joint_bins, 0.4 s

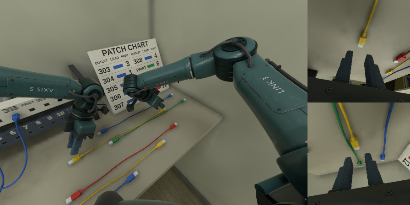R joints 101 17 -118 85 -107 94 -45, 548 -192 55, 25 -60 -76, 92 39 0, 23. L joints 112 14 -127 93 -67 93 1, 415 160 63, -24 48 -84, -90 -44 0, 23. Torso joints 441. Base. Head -17 39. Camera 111 -25 445, 74 -23 -63, -30 -95 0

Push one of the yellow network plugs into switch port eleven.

128 128 128 127 129 128 128 53 126 127 127 126 128 127 130 53 128 128 128 128 128 128
